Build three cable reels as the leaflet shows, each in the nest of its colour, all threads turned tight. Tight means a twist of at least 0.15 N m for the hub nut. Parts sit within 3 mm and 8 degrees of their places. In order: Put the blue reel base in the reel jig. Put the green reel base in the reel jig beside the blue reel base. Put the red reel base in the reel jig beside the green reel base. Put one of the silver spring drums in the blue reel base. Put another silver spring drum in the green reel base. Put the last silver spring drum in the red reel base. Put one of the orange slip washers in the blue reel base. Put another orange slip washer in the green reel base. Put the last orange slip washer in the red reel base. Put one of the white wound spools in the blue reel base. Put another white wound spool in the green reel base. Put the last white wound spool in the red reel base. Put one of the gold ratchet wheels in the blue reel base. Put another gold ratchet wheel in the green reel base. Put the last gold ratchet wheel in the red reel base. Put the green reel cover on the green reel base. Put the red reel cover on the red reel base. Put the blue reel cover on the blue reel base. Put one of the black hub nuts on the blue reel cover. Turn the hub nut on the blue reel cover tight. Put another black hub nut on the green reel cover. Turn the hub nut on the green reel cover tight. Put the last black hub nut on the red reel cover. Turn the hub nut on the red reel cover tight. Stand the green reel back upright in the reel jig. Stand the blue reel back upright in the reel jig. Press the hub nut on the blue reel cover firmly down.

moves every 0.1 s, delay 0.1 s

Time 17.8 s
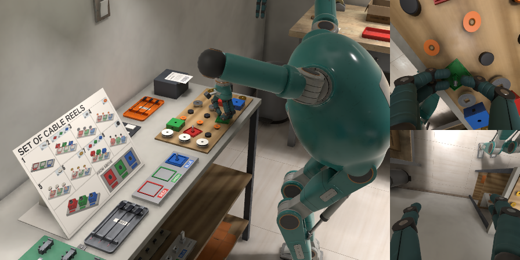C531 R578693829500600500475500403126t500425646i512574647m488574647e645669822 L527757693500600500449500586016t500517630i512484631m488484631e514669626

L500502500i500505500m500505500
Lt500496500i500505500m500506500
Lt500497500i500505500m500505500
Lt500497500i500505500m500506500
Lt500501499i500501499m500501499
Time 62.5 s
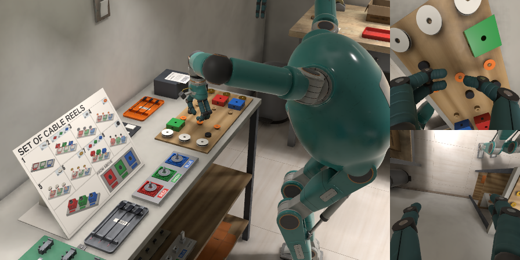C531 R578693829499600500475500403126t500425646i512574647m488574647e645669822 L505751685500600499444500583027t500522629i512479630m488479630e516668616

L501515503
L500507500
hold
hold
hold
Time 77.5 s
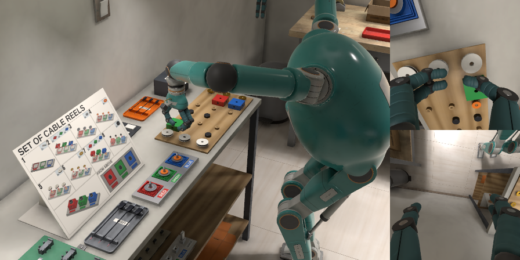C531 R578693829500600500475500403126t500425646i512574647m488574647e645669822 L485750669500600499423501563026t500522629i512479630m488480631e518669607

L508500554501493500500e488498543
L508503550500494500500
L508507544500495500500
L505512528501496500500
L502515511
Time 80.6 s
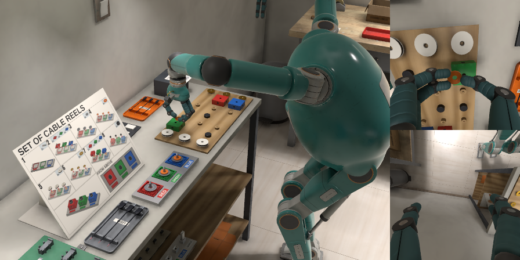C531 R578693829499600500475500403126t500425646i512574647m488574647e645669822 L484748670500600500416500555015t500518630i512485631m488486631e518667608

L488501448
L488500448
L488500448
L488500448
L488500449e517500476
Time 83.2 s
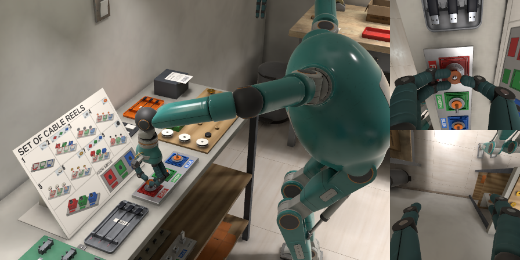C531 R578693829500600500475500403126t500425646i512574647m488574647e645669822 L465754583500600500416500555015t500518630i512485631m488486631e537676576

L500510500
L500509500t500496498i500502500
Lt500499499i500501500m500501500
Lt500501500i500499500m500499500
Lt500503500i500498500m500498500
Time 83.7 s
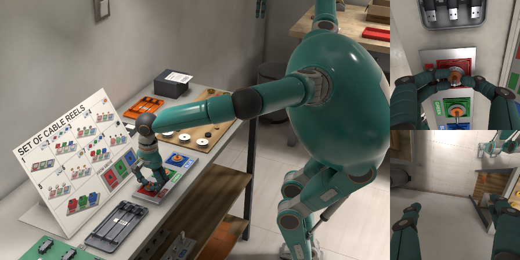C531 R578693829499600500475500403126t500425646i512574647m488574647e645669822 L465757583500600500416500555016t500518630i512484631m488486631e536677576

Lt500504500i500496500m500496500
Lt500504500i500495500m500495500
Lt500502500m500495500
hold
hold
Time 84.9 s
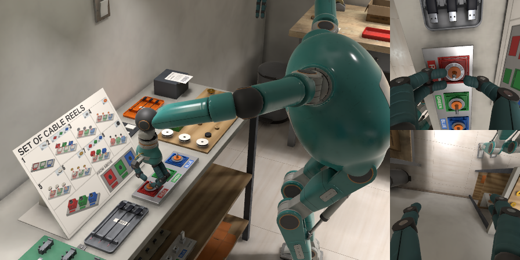C531 R578693829500600500475500403126t500425646i512574647m488574647e645669822 L468751587500600500418500558037t500528630i512474631m488474631e538675575

L525494538500509500500
L529498543500510500500
L530500545500510500500
L529500546500511499500
L529500545501511499500e500494502
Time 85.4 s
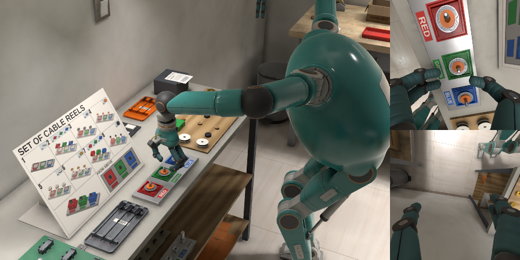C531 R578693829500600500475500403126t500425646i512574647m488574647e645669822 L483750610500600499431500572047t500533630i512468631m488468631e543673572

L529500546501510500500
L530500546500510500500
L530501545500511499500
L530500545501511499500
L529500545501510499500e486493515
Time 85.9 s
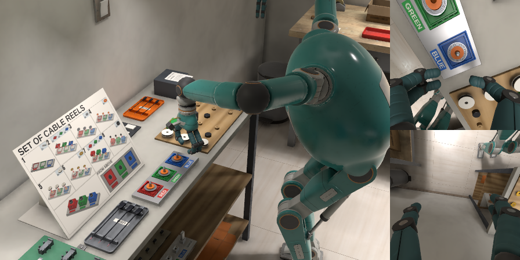C531 R578693829500600500475500403126t500425646i512574647m488574647e645669822 L497750633500600500445500583047t500533630i512468631m488468631e540671575

L527502543500510500500
L524504537500509500500
L516509524500506499500
L507512511
L502509503
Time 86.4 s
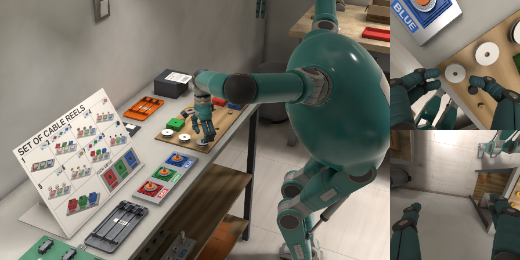C531 R578693829500600500475500403126t500425646i512574647m488574647e645669822 L507753649500600499456501590047t500533630i512468631m488468631e532669584

L501504500501500500500
hold
hold
L499505499
L500510499
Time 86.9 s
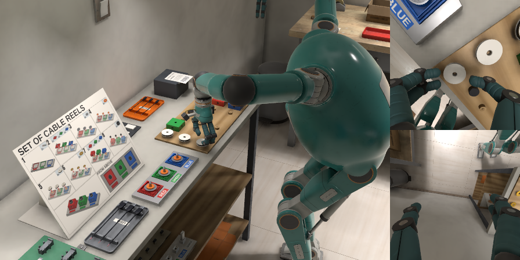C531 R578693829499600500475500403126t500425646i512574647m488574647e645669822 L508756649500600500456500590047t500533630i512468631m488468631e532670584

L500511499
L500510500t500497500i500503500m500503500
L500506500t500489500i500511500m500511500
L500503500t500499499i500501499m500501499
Lt500497499i500503499m500503499
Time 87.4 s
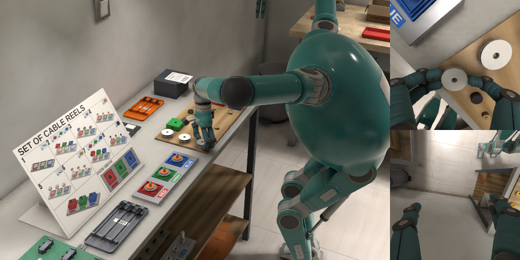C531 R578693829500600500475500403126t500425646i512574647m488574647e645669822 L508759649500600500456500590037t500527630i512474631m488474631e531672584

Lt500500499i500502499m500502499
Lt500496499i500505499m500505499
Lt500495498i500506498m500506498
Lt500494498
Li500504499m500505499
L500498500
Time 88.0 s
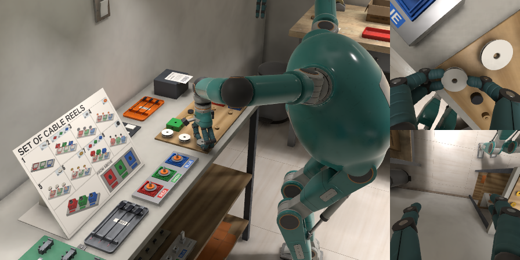C531 R578693829500600500475500403126t500425646i512574647m488574647e645669822 L508759649500600500456500590035t500527629i512476630m488475630e531672584

L499491499i500504499
L496482496
L487477486
L478477474
L470485465
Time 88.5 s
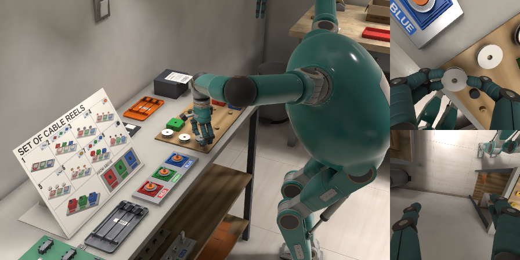C531 R578693829499600500475500403126t500425646i512574647m488574647e645669822 L504752644500600500456500590035t500527629i512476630m488475631e536670579

L466493462e511499490
L467500463
L471501467
L479504475
L486504484
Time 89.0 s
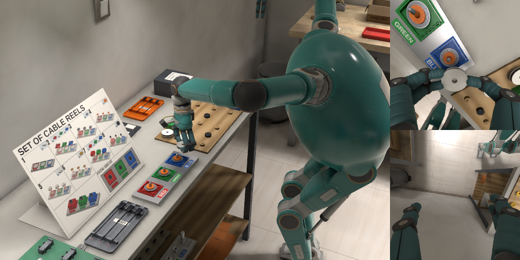C531 R578693829499600500475500403126t500425646i512574647m488574647e645669822 L488749625500600501456500590035t500527629i512476630m488475631e539671576

L493503493
hold
hold
hold
L500502500
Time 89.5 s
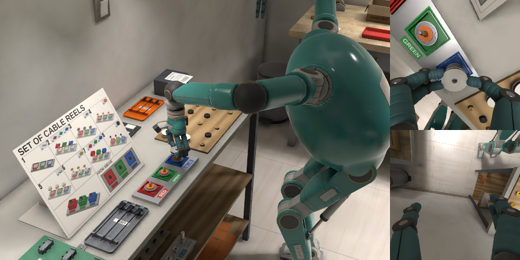C531 R578693829499600500475500403126t500425646i512574647m488574647e645669822 L485750623500600500456500590035t500527629i512476630m488475631e539671576

L500504501
L501506501
L501508500
L500510500
L500510500
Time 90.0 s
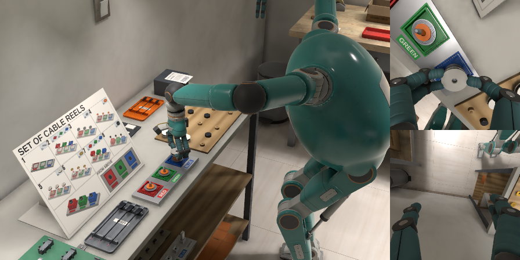C531 R578693829500600500475500403126t500425646i512574647m488574647e645669822 L485753623500600500456500590035t500527629i512476630m488475631e538672576

L500508500
L500507500t500496498i500503499m500504498
Lt500499500i500501500m500501500
Lt500501500i500499500m500499500
Lt500502500i500498500m500498500
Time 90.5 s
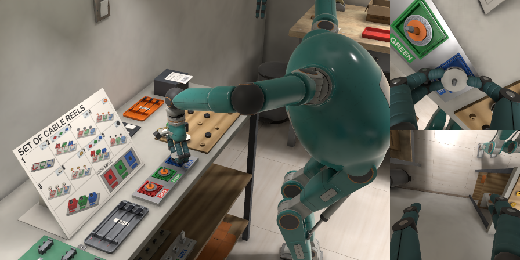C531 R578693829500600500475500403126t500425646i512574647m488574647e645669822 L485757623500600500456500590036t500528629i512475630m488474631e538673576

Lt500503500i500497500m500497500
Lt500504501i500496500m500496500
Lt500503500i500496500m500496500
hold
Li500498500
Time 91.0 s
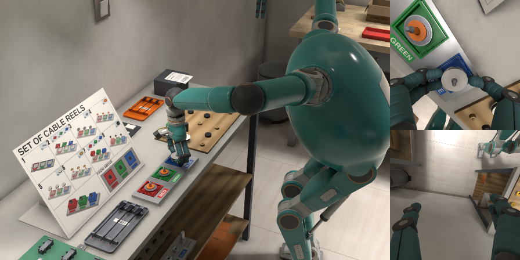C531 R578693829500600500475500403126t500425646i512574647m488574647e645669822 L485757623500600500456500590046t500532629i512470631m488469631e538673576

hold
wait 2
L500491500
L501482504500501500500i500499500
L504484521500507500500
L507492539500513500500e485494517
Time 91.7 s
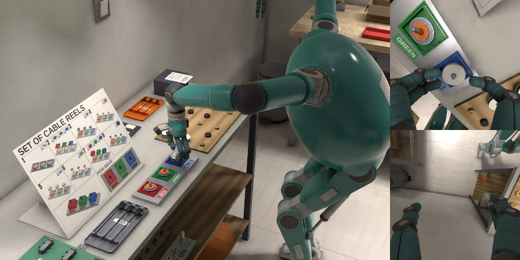C531 R578693828499600500475500403126t500425646i512574647m488574647e645669822 L486751629500600500462500593046t500532629i512469631m488469631e537672577

L509497550500516500500e479495524
L510499553500517500500e477496528
L510502550500516500500e477498530
L508503544500514500500e480498529
L505507530500510500500
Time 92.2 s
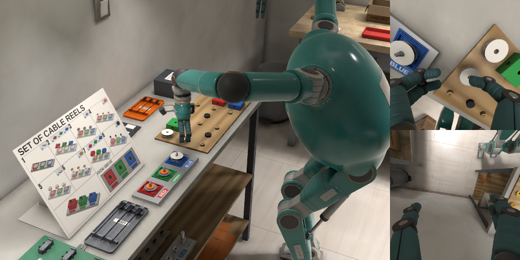C531 R578693829500600500475500403126t500425646i512574647m488574647e645669822 L491751653500600500488500599046t500532629i512468631m488469631e526670592

L503510515500505500500
L501508505
hold
hold
hold
L500505500
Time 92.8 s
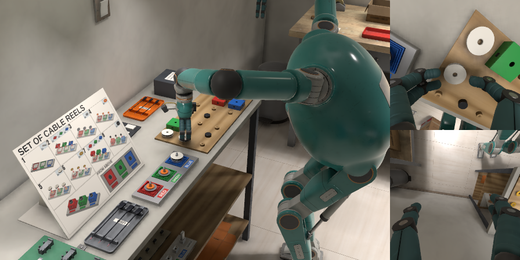C531 R578693829499600500475500403126t500425646i512574647m488574647e645669822 L491754657500600500492500600046t500532629i512468631m488469631e524671595

L500510500
L499511500
L499509500t500494500i500504500m500504500
L500506500t500493500i500511500m500505500
L500503500i500507500m500505500
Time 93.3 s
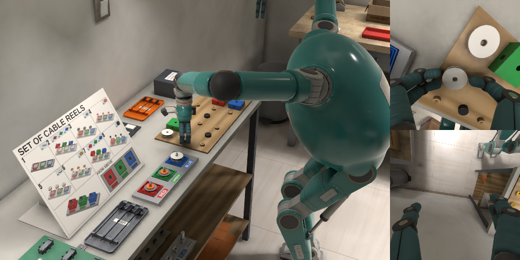C531 R578693829500600500475500403126t500425646i512574647m488574647e645669822 L491759657500600500492500600039t500528629i512472631m488471631e522673595

Lt500496500i500505500m500505500
L500501500t500501500i500501500m500501500
Lt500499499i500503499m500502499
Lt500496498i500505498m500503498
hold
Lt500497499i500503499m500502499
L500499500t500496499i500504499m500503500
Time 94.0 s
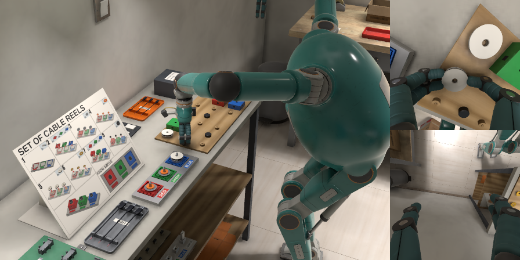C531 R578693829500600500475500403126t500425646i512574647m488574647e645669822 L491759657500600500492500600036t500528629i512475630m488474630e522673595

L500491499
L499482495
L495477482
L490477468
L486484457
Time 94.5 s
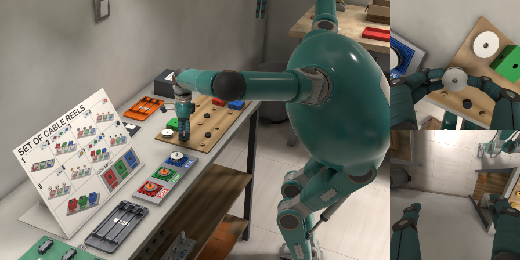C531 R578693829499600500475500403126t500425646i512574647m488574647e645669822 L488749647500600500492500600036t500528629i512475631m488474631e527670589

L485493452e520499475
L485498450e519499478
L485500449
L485500449
L485501450
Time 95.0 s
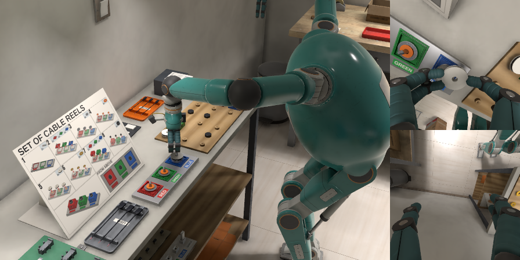C531 R578693829499600500475500403126t500425646i512574647m488574647e645669822 L481749622500600500492500600035t500527629i512475631m488476631e537671577

L485501453t500495498i500506498
L487502458
L491503469
L494504481
L497503491m500502499
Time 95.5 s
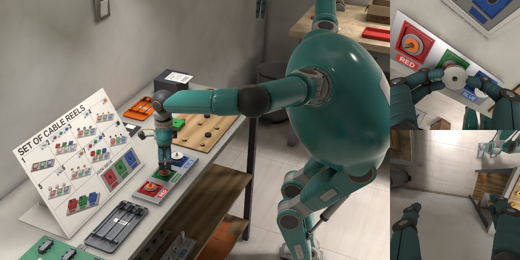C531 R578693829499600500475500403126t500425646i512574647m488574647e645669822 L475750603500600500492500600034t500527629i512475631m488476631e541673573

hold
Lt500495499
hold
hold
L501501501
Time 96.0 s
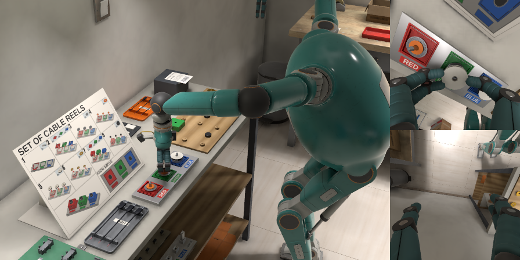C531 R578693829500600500475500403126t500425646i512574647m488574647e645669822 L475750602500600500492500600034t500527629i512475631m488476630e541674573

L503503501
L502506500
L501508500
L500509500
L500510500
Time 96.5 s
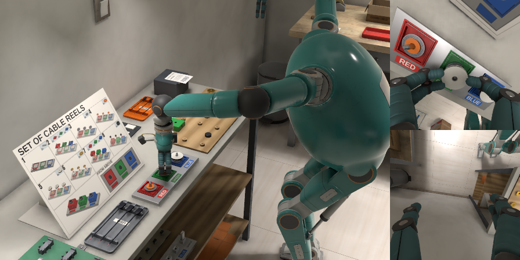C531 R578693829500600500475500403126t500425646i512574647m488574647e645669822 L476753603500600500492500600034t500527629i512475631m488476630e541674573

L500509500
L500507500t500496499i500505499
Lt500499500i500502500m500501500
L500501500t500501500i500499500m500499500
Lt500502500i500498500m500498500
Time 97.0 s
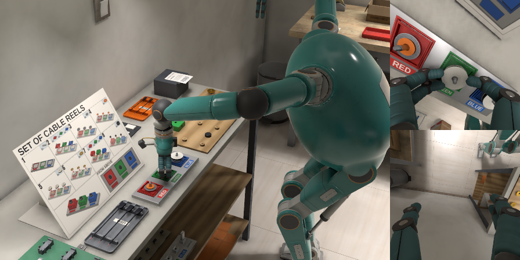C531 R578693829499600500475500403126t500425646i512574647m488574647e645669822 L476756603500600500492500600035t500528630i512474631m488476630e540675573

Lt500503500i500497500m500496500
Lt500504501i500496500m500495500
Lt500504500m500495500
Lt500502500
hold
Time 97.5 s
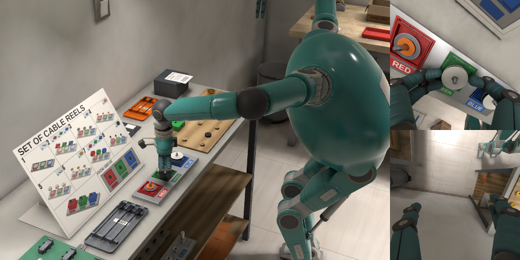C531 R578693829500600500475500403126t500425646i512574647m488574647e645669822 L476756603500600500492500600045t500532630i512470631m488470630e540675573

hold
L500491500i500499500m500499500
L500483503
L500482515500497500500e498493504
L500488530500493500500e491493510
L499494543500490500500e484495516
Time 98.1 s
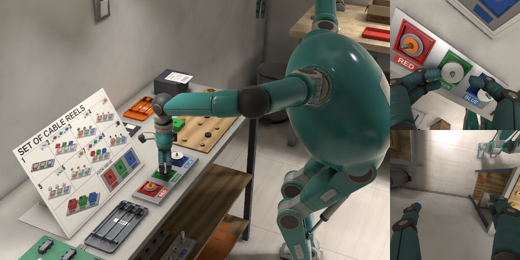C531 R578693829499600500475500403126t500425646i512574647m488574647e645669822 L476750607500600500489500599046t500532630i512469631m488469630e539673575

L499498549500488500500e480498520
L500500551500488500500e479497523
L500500552500488500500e478497526
L500500552501488500500e479496528
L500500552501487500500
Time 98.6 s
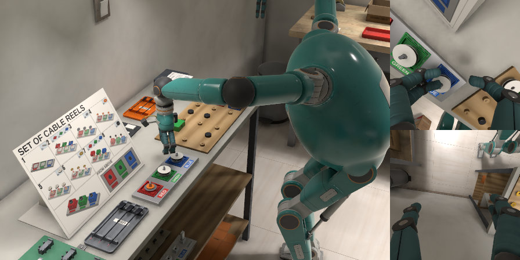C531 R578693829499600500475500403126t500425646i512574647m488574647e645669822 L476750636500600500466500594046t500532630i512469631m488469630e528671588

L499500552500487500500
L499500551500488500500
L500503547501489500500
L500505541501490500500
L500510525500494500500
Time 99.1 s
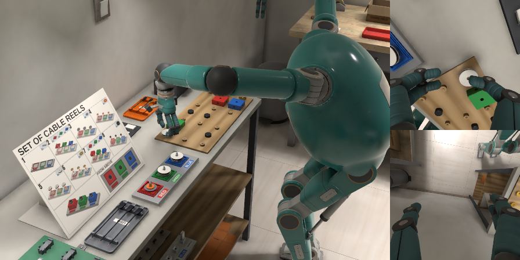C531 R578693829500600500475500403126t500425646i512574647m488574647e645669822 L475750660500600500447500585046t500532630i512469631m488469630e518671605

L500513510500498500500
L500510502
hold
hold
hold
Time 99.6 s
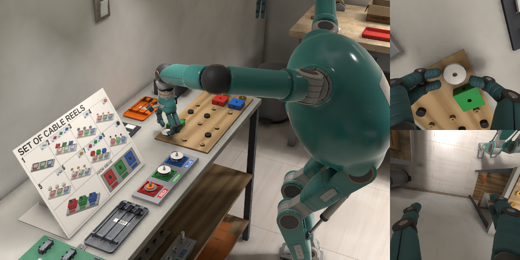C531 R578693829499600500475500403126t500425646i512574647m488574647e645669822 L475754665500600500444500583046t500532630i512469631m488469630e517673608

L500505499
L500510499e499501502
L500512500
L500509501t500497499i500503499m500504500
L500507500500499500500t500490499i500510499m500510500
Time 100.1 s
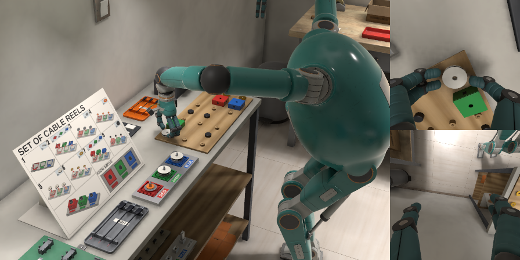C531 R578693829499600500475500403126t500425646i512574647m488574647e645669822 L475759665500600500444500583045t500532630i512469631m488469631e516674609

Lt500498499i500503499m500504499
Lt500498500i500502500m500502500
hold
L500500500t500497499i500503499m500503499
Lt500495498i500505498m500505498
Lt500495498
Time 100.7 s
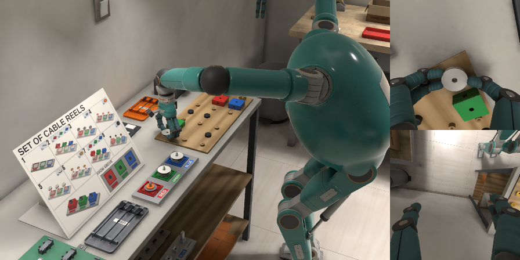C531 R578693829500600500475500403126t500425646i512574647m488574647e645669822 L475759665500600500444500583036t500527629i512474630m488474630e516675609

Li500504499m500505499
L500498499t500495499m500505499
L500490498
L499482494i500504499
L497477480t500494498m500506498
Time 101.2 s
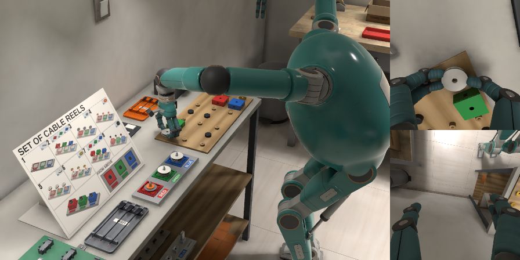C531 R578693829500600500475500403126t500425646i512574647m488574647e645669822 L475755664500600500444500583035t500527629i512475630m488475630e517673607

L496478465
L494485453
L493493448
L493499446e518500470
L493500446e517500474
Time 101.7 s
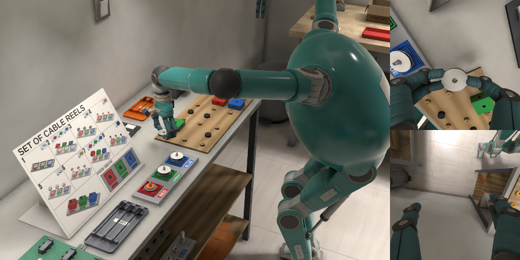C531 R578693829499600500475500403126t500425646i512574647m488574647e645669822 L472748643500600500444500583035t500527629i512475630m488475630e525671591

L493500445e517501476
L493500445
L493500446
L493500446
L493500446499500500500
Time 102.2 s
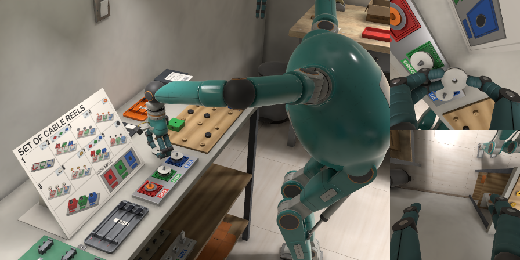C531 R578693829499600500475500403126t500425646i512574647m488574647e645669822 L468749610500600500444500583035t500527629i512475630m488475630e534673580

L493500447
L494501450
L494502454
L495503466
L497504479
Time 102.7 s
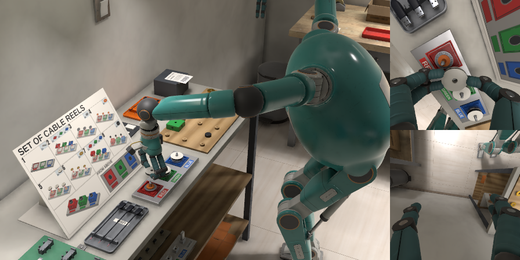C531 R578693829499600500475500403126t500425646i512574647m488574647e645669822 L465749585500600500444500583034t500527629i512475630m488475630e538676576

L499503490
hold
hold
hold
L500502501e499497502
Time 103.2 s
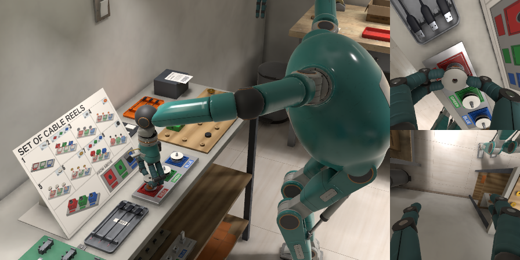C531 R578693829500600500475500403126t500425646i512574647m488574647e645669822 L465750582500600500444500583034t500527629i512475630m488475630e538676575

L500504501
L500506501
L500508500
L500510500
L500510500
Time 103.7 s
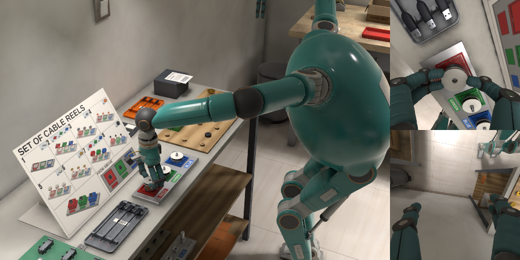C531 R578693829500600500475500403126t500425646i512574647m488574647e645669822 L465754583500600500444500583034t500527629i512475630m488475630e537676576

L500509500
L500507500t500496498i500503500m500504499
Lt500499500i500501500m500502500
L500501500t500501500i500499500m500499500
Lt500502500i500498500m500498500
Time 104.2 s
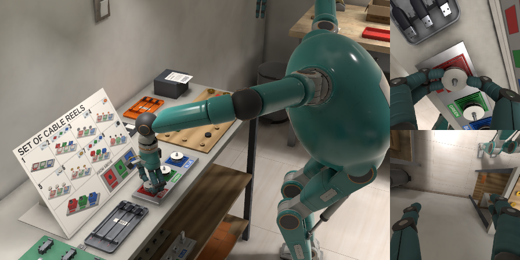C531 R578693829499600500475500403126t500425646i512574647m488574647e645669822 L465757583500600500444500583038t500529629i512474631m488473631e536677576

Lt500503500i500497500m500497500
Lt500504501i500496500m500496500
Lt500503500
Li500497500
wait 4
L501491503
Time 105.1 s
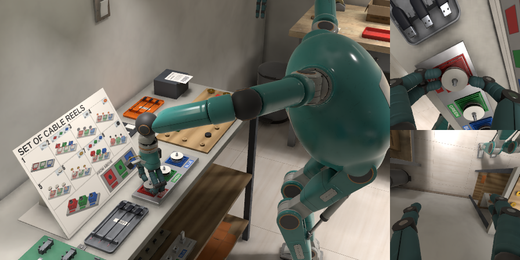C531 R578693829500600500475500403126t500425646i512574647m488574647e645669822 L465757582500600500444500583045t500532629i512469631m488469631e536677576

L503482508t500494500i500504500m500504500
L507479523t500493500i500505500m500505500
L512483537i500505500m500505500
L515490547t500497500i500505500m500505500
L516496551t500501500i500501500m500501500
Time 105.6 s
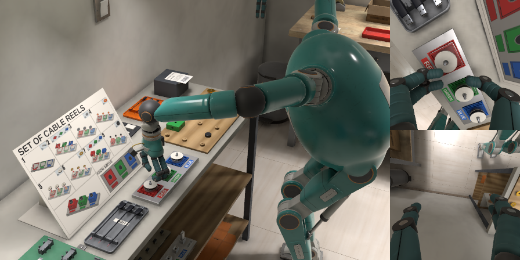C531 R578693829500600500475500403126t500425646i512574647m488574647e645669822 L469749594500600500444500583034t500525629i512474631m488474631e539674575

L516499553t500501500i500502500m500502500e495493507
L517500552e492492510
L517500552t500498499i500504499m500504499
L517500552t500499500i500501500m500501500
L517500553t500497499i500502499m500502499
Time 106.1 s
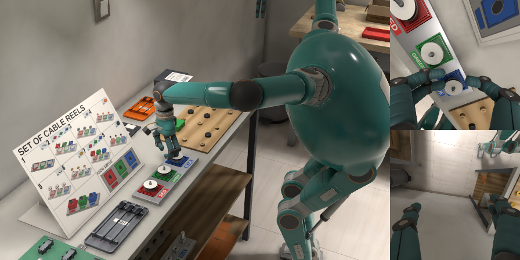C531 R578693829499600500475500403126t500425646i512574647m488574647e645669822 L478748623500600499444501583031t500525629i512477630m488477630e534671580

L517500553t500499500i500499500m500499500
L516500552e483494524
L516500552t500500501i500499501e483494526
L517500552e483495528
L517500552e482496533
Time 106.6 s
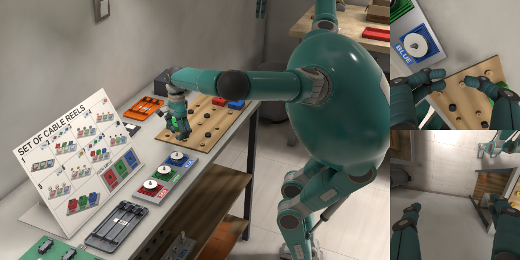C531 R578693829500600500475500403126t500425646i512574647m488574647e645669822 L487748651500600499444501583030t500524629i512477630m488477630e525668594

L517499553501500500500e483496535
L517500552e484498537
L517500552e486497539
L517501552e488497541
L517500553
